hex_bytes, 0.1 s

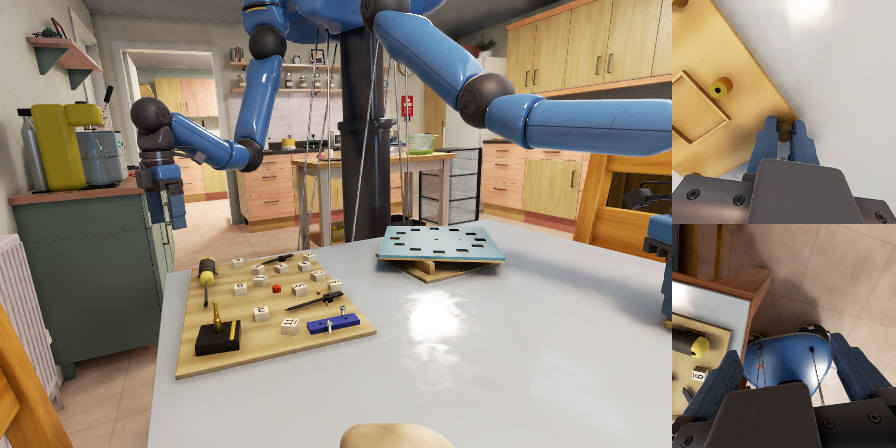R -382 165 774, 0 100 0, -76 0 65, 94. L 442 238 423, 0 100 0, -100 0 6, 16. Base. Camera 267, -1 24 97, 100 5 0

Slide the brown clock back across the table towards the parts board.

8008008008008008000007FF80C7FD7FD7FC81CFFB800800800
